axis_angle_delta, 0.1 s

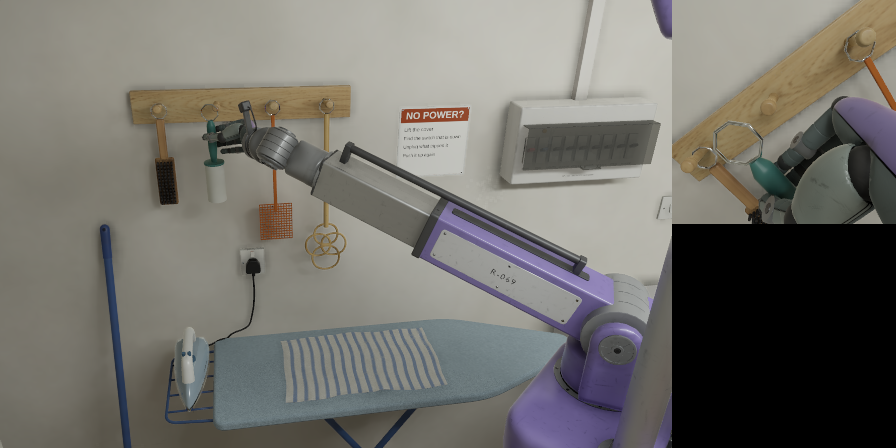R 886 173 1379, 90 37 -22, 39 -92 5, 12, tips 15 31 122, 21 58 122, 4 58 123, -12 59 119, -28 55 107. Camera -124 971 1765, 58 -70 -43, -77 -64 1

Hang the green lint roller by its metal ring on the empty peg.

position: 1.6 -2.2 -0.5; rotation: 0.52 -0.38 -0.77 0.7; gripper: 0.0; thumb: 0.0 1.5 -0.5; index: -0.1 -0.7 -0.2; middle: 0.0 -0.6 -0.3; ring: 0.0 -0.1 0.0
